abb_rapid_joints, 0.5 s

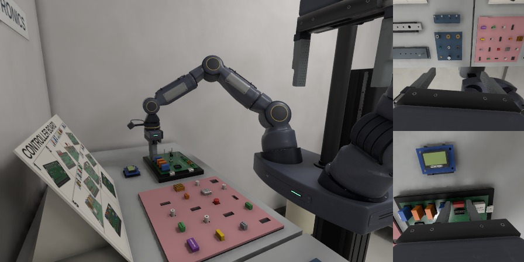R joints 20 45 6 72 -27 60 -9, 555 -379 40, 0 0 -100, 10 -100 0, 38. L joints -11 4 -4 81 -20 98 4, 392 289 358, 0 0 -100, 0 -100 0, 110. Torso joints 530. Base. Camera 686 510 347, -35 -91 -21, -94 35 1
T_ROB_R: MoveAbsJ [20.5,44.8,5.8,72.0,-27.1,60.4,-9.2], vmax, fine, tool0;
T_ROB_R: g_MoveTo 37.8;
T_ROB_L: MoveAbsJ [-10.7,3.7,-4.0,80.6,-19.8,97.7,4.4], vmax, fine, tool0;
T_ROB_L: g_MoveTo 110.0;
Set_torso [529.8];
Set_base [0.0,0.0,0.0];

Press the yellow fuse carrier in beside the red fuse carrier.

T_ROB_R: MoveAbsJ [20.2,42.8,6.3,72.0,-26.4,62.1,-9.6], vmax, fine, tool0;
T_ROB_R: g_MoveTo 40.8;
T_ROB_L: MoveAbsJ [-10.7,3.6,-4.0,80.7,-19.8,97.6,4.4], vmax, fine, tool0;
Set_base [0.0,-0.1,0.0];
